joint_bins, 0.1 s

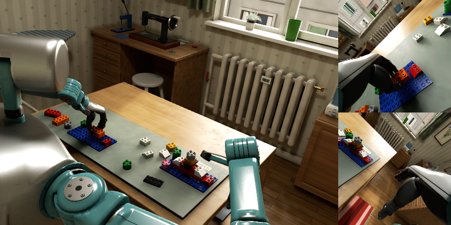R joints 116 87 -92 119 -103 70 -146, 480 -403 163, 0 0 -100, 100 0 0, 96, tips 15 -12 123, 21 106 124, 4 106 125. L joints 91 58 -84 121 49 -75 69, 530 233 64, 0 0 -100, -100 -3 0, 26, tips 15 -27 124, 22 -67 125, 4 -68 125. Torso joints 233. Camera -209 -617 750, 73 50 -47, 61 -79 9

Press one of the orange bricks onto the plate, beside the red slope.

128 128 128 128 128 128 128 255 128 128 128 128 128 128 128 128 128 126 128 127 127 127 130 128 30 128 128 128 128 128 128 128 128 128 128
